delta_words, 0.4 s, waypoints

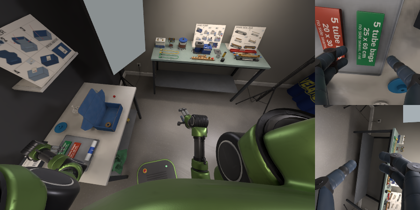R 185 708 379, -24 54 80, -16 -84 52, 40, tips 0 -29 145, 12 28 147, -12 28 147. L -781 872 161, 3 99 14, -99 1 15, 70, tips 0 44 146, 12 -43 147, -12 -43 146. Base. Camera 951, 0 84 54, 100 0 0

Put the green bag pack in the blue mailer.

R right 0 open 1t500500500i500500500m500500500 L right 2 down 10 tipaway 0 close 2t500498500i500502500m500503500 B500500500
